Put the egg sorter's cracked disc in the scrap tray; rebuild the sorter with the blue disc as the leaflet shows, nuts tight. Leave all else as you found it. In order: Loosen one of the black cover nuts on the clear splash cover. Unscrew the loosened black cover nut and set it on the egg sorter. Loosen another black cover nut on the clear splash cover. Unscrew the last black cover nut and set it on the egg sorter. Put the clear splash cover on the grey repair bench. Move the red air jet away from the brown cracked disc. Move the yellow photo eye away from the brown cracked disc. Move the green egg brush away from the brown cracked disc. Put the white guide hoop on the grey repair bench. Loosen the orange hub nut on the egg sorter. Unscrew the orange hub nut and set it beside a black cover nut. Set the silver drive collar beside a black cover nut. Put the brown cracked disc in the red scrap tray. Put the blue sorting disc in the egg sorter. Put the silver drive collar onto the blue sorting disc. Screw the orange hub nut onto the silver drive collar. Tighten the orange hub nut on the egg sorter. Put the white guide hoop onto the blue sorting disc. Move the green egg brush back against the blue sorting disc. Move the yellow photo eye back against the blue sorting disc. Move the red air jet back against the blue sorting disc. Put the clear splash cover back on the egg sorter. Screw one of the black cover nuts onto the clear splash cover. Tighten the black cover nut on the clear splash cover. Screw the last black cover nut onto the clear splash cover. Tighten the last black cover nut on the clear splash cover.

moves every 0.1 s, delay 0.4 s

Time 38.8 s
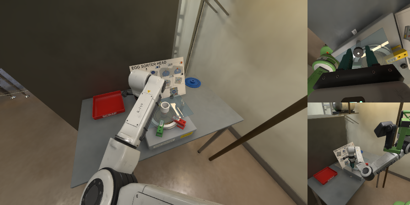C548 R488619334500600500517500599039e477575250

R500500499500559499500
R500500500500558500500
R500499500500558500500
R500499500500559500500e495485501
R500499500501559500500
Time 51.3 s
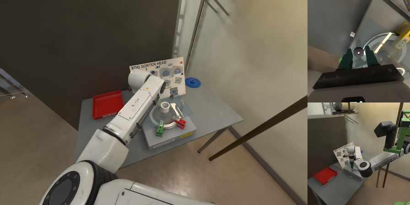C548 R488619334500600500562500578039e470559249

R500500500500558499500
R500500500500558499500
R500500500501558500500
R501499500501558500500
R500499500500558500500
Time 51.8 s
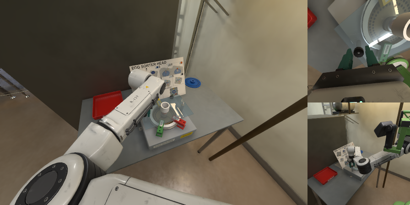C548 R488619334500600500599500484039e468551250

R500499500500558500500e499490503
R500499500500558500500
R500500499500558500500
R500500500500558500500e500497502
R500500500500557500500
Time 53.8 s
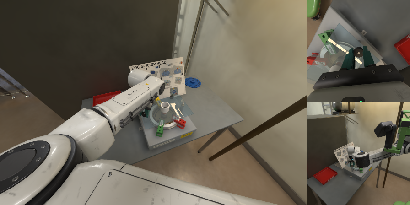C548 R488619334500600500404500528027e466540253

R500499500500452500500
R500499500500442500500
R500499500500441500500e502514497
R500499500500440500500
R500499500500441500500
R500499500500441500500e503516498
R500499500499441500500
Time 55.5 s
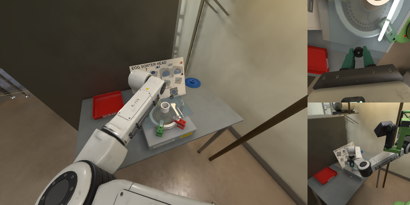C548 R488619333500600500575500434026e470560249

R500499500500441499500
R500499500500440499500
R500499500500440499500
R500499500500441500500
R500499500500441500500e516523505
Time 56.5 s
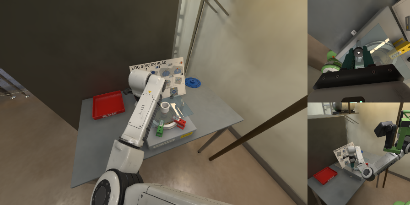C548 R488619333500600500513500599026e481581250

hold
hold
R500491500e493490500
R500481501500502500500e485477501
R497474509500506500500e479462508
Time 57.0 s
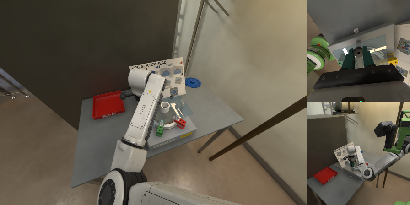C548 R488618334500600500481500598026e482582251

R494472520500512499500e478451516
R490475533500519499500e481442527
R487481542500525500500e490445535
R486496546501527500500e502466539
R486513544501526500500
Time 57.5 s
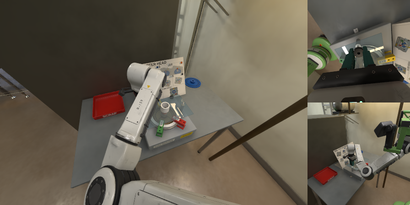C548 R487611335500600500485500599026e477574252

R489532535501521500500
R492544526501516501500
R495551516501510501500
R497551509501506500500
R499544504501503500500
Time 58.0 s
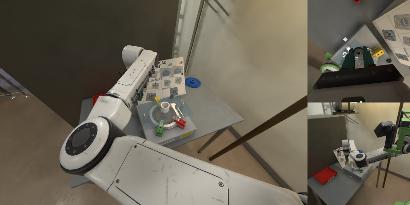C548 R481606356501600499526501596026e474552270

R500535501
R501524500500501501500
R501516499500500500513
R500508499500500500500
hold
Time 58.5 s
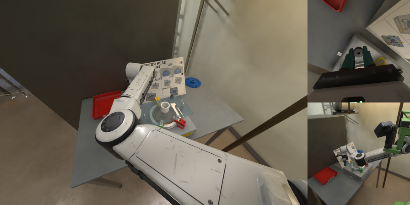C548 R478629364501600500543500590026e482560279

hold
hold
hold
hold
hold
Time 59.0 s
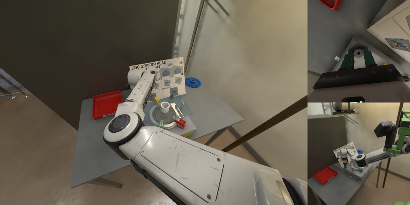C548 R478637364500600500543500590035e484564280

R500495500
R500488500
R500476500
R500467500
R500460500
R502457499500501500525
R509456495500505500500
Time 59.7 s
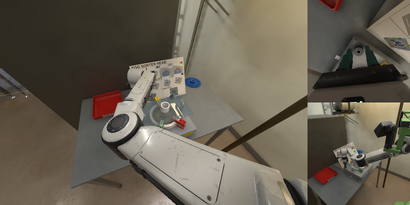C548 R478634364500600500543500590039e483563279

R518458491500510500500
R530466485499517500500
R539473480499523500500e492493487
R546481477500527499500e494499488
R548488475500528499500
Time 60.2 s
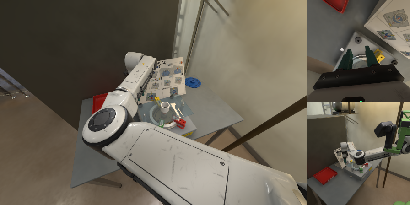C548 R481612363500600501548499588040e478553277

R549496475499528500500
R548503476499527500500
R540513480499522499500
R528521485500516499500
R515526493500509499500
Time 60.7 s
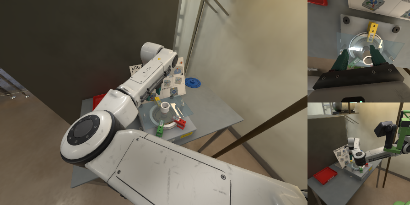C548 R502602352500600501581500559064e474550271

R506528498
R501524500
R500518499
R500511500
R500506500500500500460
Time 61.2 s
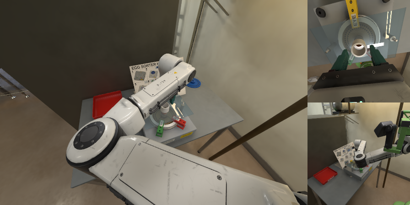C548 R517611344500600500594500533064e474554269

R500503500500500500460
R500501500500500500460
hold
R500499500500500500460
R500499500500500500460
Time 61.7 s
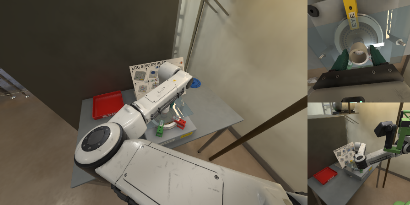C548 R517618344501600500594500533064e476559268

R500499500500500500490
R500499500500500500490
R500499500500500500490
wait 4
R500495499
R500490499
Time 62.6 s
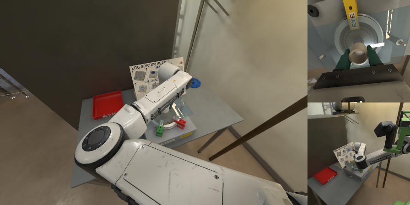C548 R517618344500600500594500533049e476559269

R500481500
R502472501
R509460503e499483510
R519453507
R532457512
R542466515e514472536
R549477518e519470540
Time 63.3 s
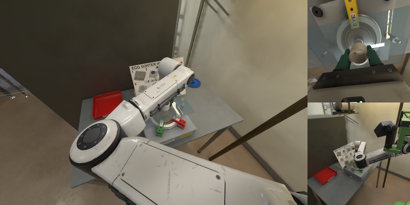C548 R517611344500600500594500533049e475555269

R552485519e524479540
R554494519
R554499519
R554506519
R553512519
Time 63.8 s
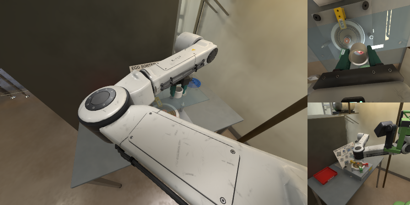C548 R535592350500600500594500533049e480542284

R551518518
R549523518
R545530516
R541536515
R536541513
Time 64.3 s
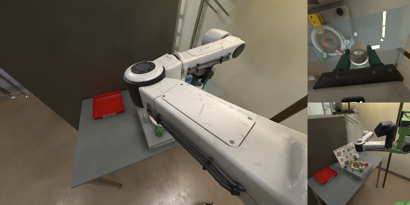C549 R561595359500600499594500534049e497542302

R532545512
R525550509
R520552507
R514554505
R510554504
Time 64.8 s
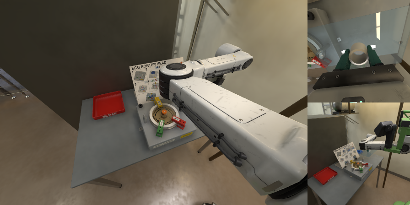C549 R584612368500600499594500534049e517549313

R505547502
R501536501
R499524500
R499514500
R500507500
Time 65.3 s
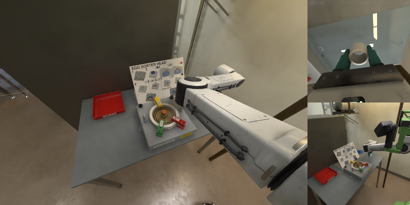C549 R595640371500600499594500534049e532563315

R500505500500500500515
hold
hold
hold
hold
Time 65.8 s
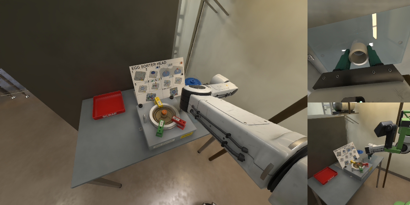C549 R595652372501600500594500534050e536569313

hold
hold
hold
R500495499
R500488499
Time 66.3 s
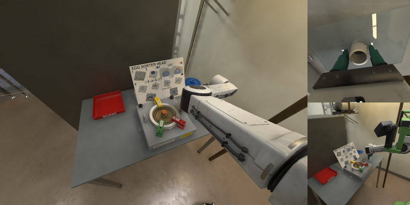C549 R595653372501600500594500534064e537569313

R500476500e492493502
R499467499500500501477
R492461495500498501500
R484461489500495500500
R475466481500493500500
R468473475499491500500
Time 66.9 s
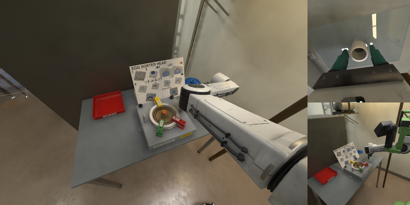C549 R595648372501600500594500534065e535567314

R463478472499489500500
R461482471499488500500
R460486469499487500500
R459489469499487500500
R459491469499488500500
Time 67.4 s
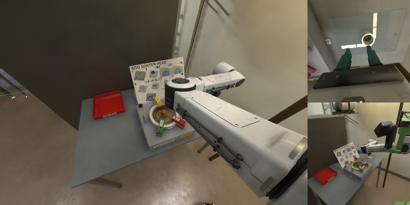C548 R587628365500600501591500542043e520560312

R459493469499488500500
R459495468499487500500
R458497468499487500500
R459500468500487500500
R461504469500488501500
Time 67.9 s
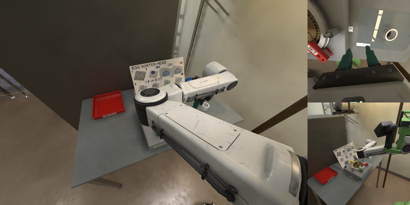C548 R566621350500600500579499561042e497559298

R468509475499491501500
R477514483499493500500
R488519492
R496521497
R500517499
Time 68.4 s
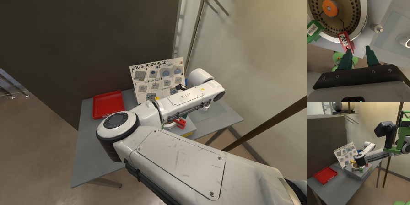C548 R545620333500600501563499577042e480560276

R501511500
hold
R500501500
hold
R500500500500500500460
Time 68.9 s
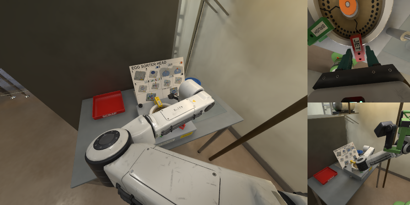C548 R538629329500600500558500581042e478565268

R500500500500500500460
R500500500500500500460
R500499500500500500461
hold
hold
hold
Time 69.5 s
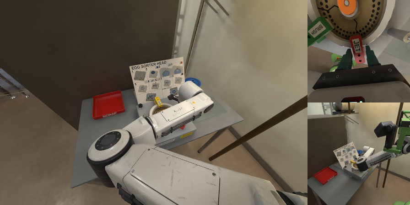C548 R538631329500600500558500581039e478565268

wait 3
R501496500
R501492500
R500487500
R501483500500502501500e499496502
R508483504502511503500e502492511
R518487509505522505500e506488522
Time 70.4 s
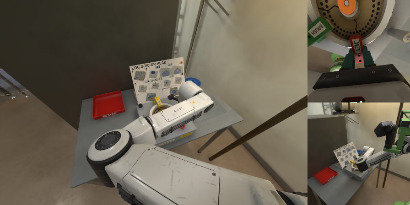C548 R538630329500600500558500581027e478565268

R528501514509534507500e511490529
R533515517511540508500
R526524513509531505500
R515526507505517502500
R506522502502507501500
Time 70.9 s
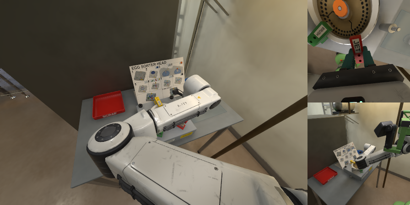C548 R542623331496600504571500571027e479561273

R501516501501502500515
R500508500
hold
hold
hold
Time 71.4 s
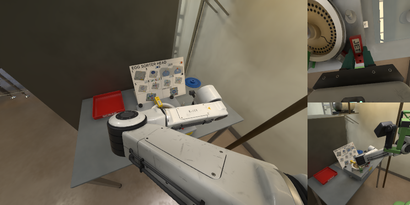C548 R553633336493598518594501533027e484563281

hold
hold
hold
R500494500
R500488500
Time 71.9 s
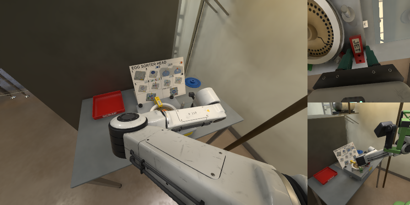C548 R553635336494598518594500533042e485564281

R499479500
R498470501
R493461506499500500500
R485458512498500500500
R473465520497500499500
R463476526495500498500
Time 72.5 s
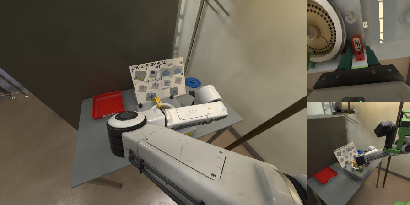C548 R553631336494598519594500533042e484562281

R458487530495500498500
R457495531495500498500
R457502531495500498500
R457506531495500498500
R458511531495500499500
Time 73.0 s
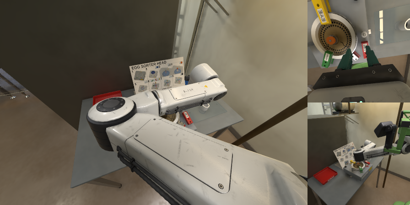C548 R542613344495599514594500533042e479549281

R459516529495500499500
R466523524496500499500
R475528518498500499500
R487529509
R496525503
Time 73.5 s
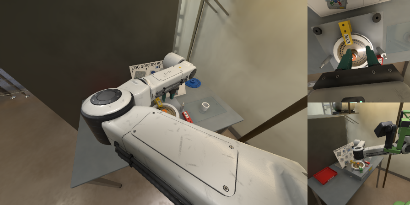C548 R519614361499600504594500533042e480545283

R500518500
R500511500
R500505500
hold
R501500499
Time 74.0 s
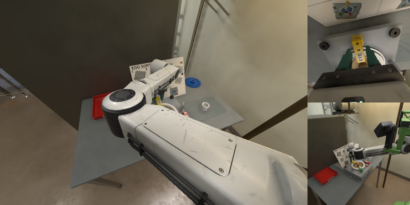C548 R508627369500600500594500533042e485550288

R501500499500500500460
R500500500500500500460
R500499500500500500460
hold
R500499500500500500460
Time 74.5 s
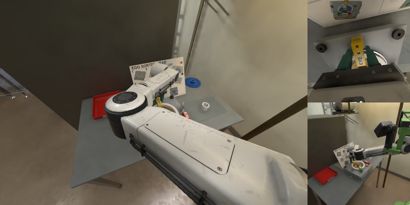C548 R508630369500600500594500533042e485552288

hold
hold
hold
hold
hold
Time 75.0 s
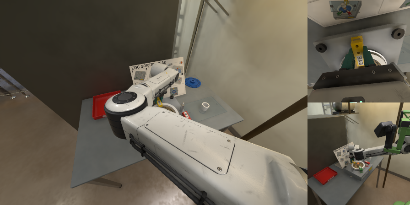C548 R508630369500600500594500533028e485552288

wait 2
R500496499
R500492499
R500486500
R499481499
R492473494498500499500
R483467487496500499500
R472469479494500498500
R464476472492500497500
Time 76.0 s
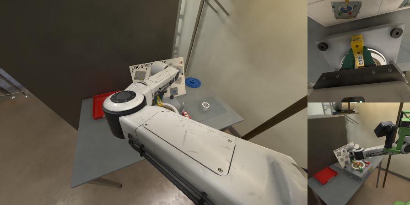C548 R508627369500600500594500533027e484550288

R459486468491500496500
R459495469491500497500
R466508475492500498500
R478520482495500499500
R489536491
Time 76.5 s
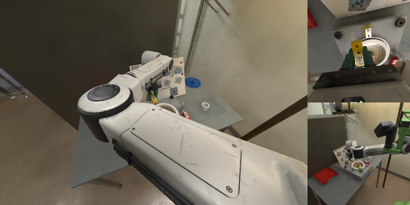C548 R497613360503600493594500533027e478541281

R496545497499500500500
R501542500
R501530500
R500518500
R500511500501500500515
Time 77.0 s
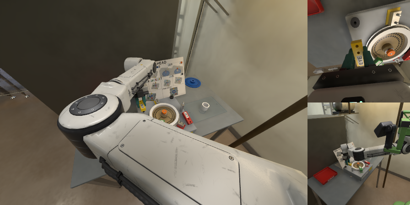C548 R482620349506598482594500533027e475543276

hold
R500501500
hold
hold
hold
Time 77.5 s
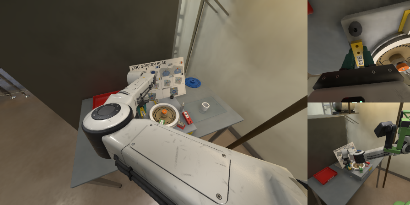C548 R482635349507598481594500533027e478551278

hold
hold
hold
hold
R500494500
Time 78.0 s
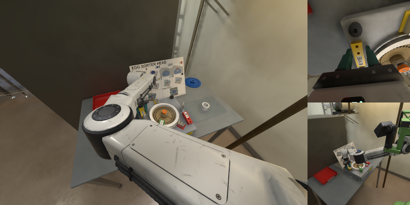C548 R482635349507598482594500533042e478552278

R500488500e498497498
R500478500
R502470498
R506460493501504501500
R513456485502508501500
R522462476504514501500
R529473468505519501500
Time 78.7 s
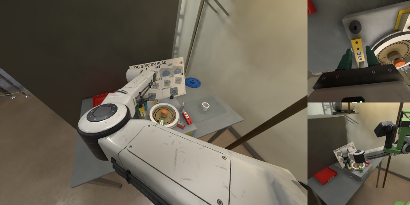C548 R482629349507598482594500533042e477550277

R534485463506522500500
R537495461507522500500e489502464
R537506461507522499500
R535517463506521499500
R527529472505516499500
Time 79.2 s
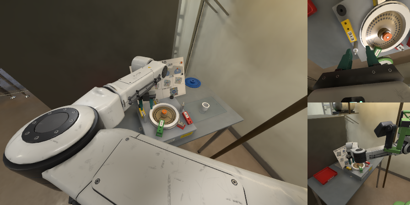C548 R493611338501599488599501511042e469539265

R518537482503511499500
R509535491
R503528497
R500518500
R500510501501500499460
